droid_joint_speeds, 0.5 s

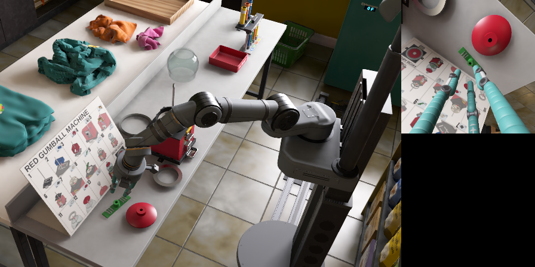R joints -33 -1 68 57 -36 54 -34, 684 325 121, 30 -13 -95, -88 35 -32, 38. Torso joints 817. Base. Camera 240 1260 1362, 13 -72 -68, -96 -25 8

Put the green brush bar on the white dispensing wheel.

[-0.07, 0.10, -0.01, 0.00, 0.01, 0.00, -0.03, 0.70, -0.070, 0.000, 0.000, 0.000]
